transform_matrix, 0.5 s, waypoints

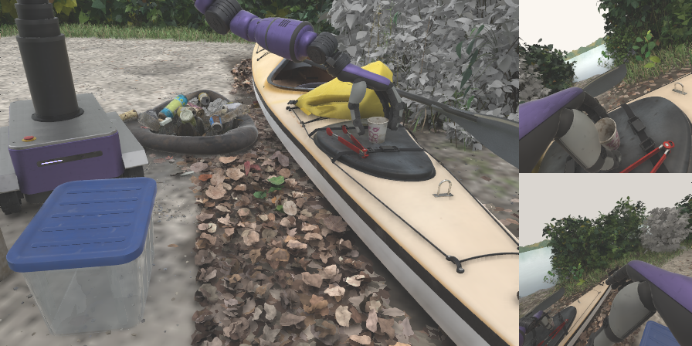R 693 204 840, 13 76 -63, 99 -4 15, 168, tips 26 -19 216, 37 183 218, 7 183 219, -22 184 213, -49 181 180. L 900 972 329, 29 3 -96, -45 -88 -16, 88, tips 26 -25 218, 37 -139 220, 7 -139 219, -21 -140 213, -48 -144 191. Camera 1867 -45 778, -79 44 -43, 49 87 0
right matrix: -0.087 0.988 0.129 0.693 0.643 -0.043 0.764 0.204 0.761 0.149 -0.632 0.840; gripper: 0.168; thumb: 0.026 -0.019 0.216; index: 0.037 0.183 0.218; middle: 0.007 0.183 0.219; ring: -0.022 0.184 0.213; little: -0.049 0.181 0.180
left matrix: 0.846 -0.448 0.287 0.900 -0.476 -0.879 0.032 0.972 0.238 -0.164 -0.957 0.329; gripper: 0.088; thumb: 0.026 -0.025 0.218; index: 0.037 -0.139 0.220; middle: 0.007 -0.139 0.219; ring: -0.021 -0.140 0.213; little: -0.048 -0.144 0.191

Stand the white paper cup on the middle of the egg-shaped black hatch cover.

right matrix: -0.087 0.988 0.129 0.692 0.643 -0.043 0.765 0.204 0.761 0.150 -0.631 0.841; thumb: 0.026 -0.018 0.216; index: 0.037 0.182 0.218
left matrix: 0.841 -0.456 0.291 0.883 -0.484 -0.875 0.029 0.957 0.241 -0.165 -0.956 0.423; index: 0.037 -0.138 0.219; little: -0.048 -0.143 0.191
